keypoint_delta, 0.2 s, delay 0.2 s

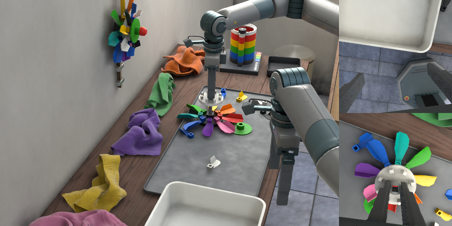R 145 935 1719, 0 100 0, 12 0 99, 20. L 259 820 1074, 0 100 0, 3 0 100, 128. Camera 1048, 0 51 86, 100 0 0

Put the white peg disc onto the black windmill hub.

R500526500501501519496501480 L500500500500500500500500500
